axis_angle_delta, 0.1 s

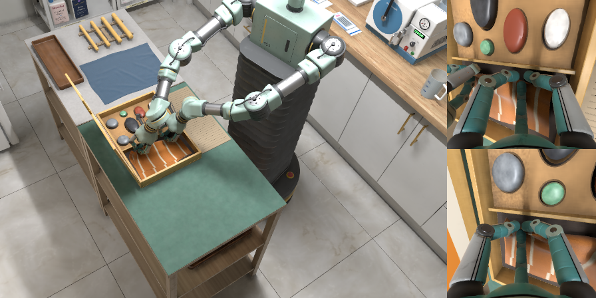R 693 -234 39, 28 -25 -93, -65 66 -38, 4, tips 0 -11 144, 8 4 143, -8 4 144. L 562 -203 42, 28 -39 -88, -94 -30 -17, 10, tips 0 13 145, 11 -6 145, -11 -7 145. Base. Camera 1388 669 1604, -49 -33 -81, -65 76 9

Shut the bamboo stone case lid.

right position: 0.0 0.0 2.0; rotation: 0.91 -0.29 0.28 1.8; gripper: 1.6; thumb: 0.0 -0.5 0.3; index: 0.6 0.4 0.3; middle: -0.5 0.4 0.3
left position: 0.0 0.1 1.9; rotation: 0.95 -0.18 0.26 1.9; gripper: 1.6; thumb: 0.0 0.3 0.1; index: 0.3 -0.2 0.1; middle: -0.3 -0.2 0.2
base: 0.0 0.0 0.0
